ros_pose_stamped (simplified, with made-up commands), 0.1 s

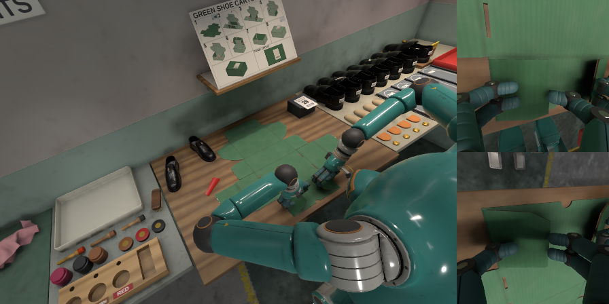R 344 -69 24, 9 33 -94, -3 94 33, 39, tips 0 -28 130, 12 28 131, -12 27 131. L 345 68 25, 9 -34 -94, -4 -94 34, 36, tips 0 28 130, 12 -27 131, -12 -24 131. Base. Camera -28 460 824, 67 -26 -70, -48 -87 -14
right_pose: {position: {x: 0.3438, y: -0.0687, z: 0.0239}, orientation: {x: -0.007, y: 0.985, z: 0.169, w: 0.047}}
right_gripper: {position: 0.0386}
right_thumb: {thumb_x: 0.0000, thumb_y: -0.0282, thumb_z: 0.1302}
right_index: {index_x: 0.0115, index_y: 0.0279, index_z: 0.1310}
right_middle: {middle_x: -0.0115, middle_y: 0.0271, middle_z: 0.1309}
left_pose: {position: {x: 0.3454, y: 0.0677, z: 0.0247}, orientation: {x: 0.984, y: -0.011, z: 0.048, w: 0.172}}
left_gripper: {position: 0.0363}
left_thumb: {thumb_x: 0.0000, thumb_y: 0.0278, thumb_z: 0.1297}
left_index: {index_x: 0.0115, index_y: -0.0271, index_z: 0.1306}
left_middle: {middle_x: -0.0115, middle_y: -0.0242, middle_z: 0.1308}
base: {forward: 0.0000, left: 0.0000, turn_left: 0.000}

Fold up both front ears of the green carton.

right_pose: {position: {x: 0.3447, y: -0.0760, z: 0.0115}, orientation: {x: -0.002, y: 0.994, z: 0.097, w: 0.050}}
right_gripper: {position: 0.0389}
right_thumb: {thumb_x: 0.0000, thumb_y: -0.0294, thumb_z: 0.1304}
right_index: {index_x: 0.0115, index_y: 0.0270, index_z: 0.1309}
right_middle: {middle_x: -0.0115, middle_y: 0.0270, middle_z: 0.1309}
left_pose: {position: {x: 0.3461, y: 0.0749, z: 0.0122}, orientation: {x: 0.994, y: -0.006, z: 0.050, w: 0.098}}
left_gripper: {position: 0.0392}
left_thumb: {thumb_x: 0.0000, thumb_y: 0.0273, thumb_z: 0.1291}
left_index: {index_x: 0.0115, index_y: -0.0266, index_z: 0.1302}
left_middle: {middle_x: -0.0115, middle_y: -0.0302, middle_z: 0.1318}
base: {forward: -0.0001, left: -0.0001, turn_left: 0.000}
